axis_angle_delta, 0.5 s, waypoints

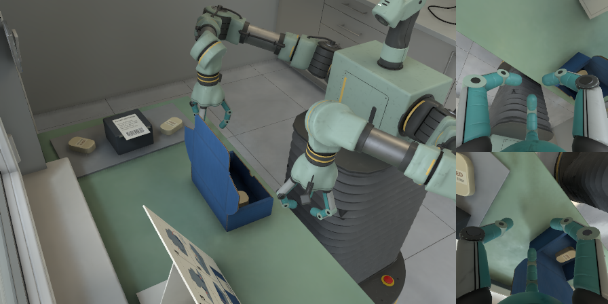R 458 -237 119, 0 0 -100, -21 98 0, 70, tips 0 -43 146, 37 21 146, -37 21 146. L 453 191 169, 0 -7 -100, 92 -38 3, 37, tips 0 27 133, 23 -13 133, -23 -13 132. Base. Camera 955 638 839, -43 -65 -63, -85 52 4

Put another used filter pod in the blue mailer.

right position: 3.5 -17.8 -1.5; rotation: 0.00 0.01 1.00 11.3; gripper: 7.0; thumb: 0.0 0.0 0.0; index: 0.0 0.1 0.0; middle: 0.0 0.0 0.0
left position: 0.0 -0.1 0.0; rotation: 1.00 -0.05 0.01 0.1; gripper: 3.8; thumb: 0.0 0.0 0.0; index: 0.0 0.0 0.0; middle: 0.0 0.0 0.0
base: 0.0 0.0 0.0
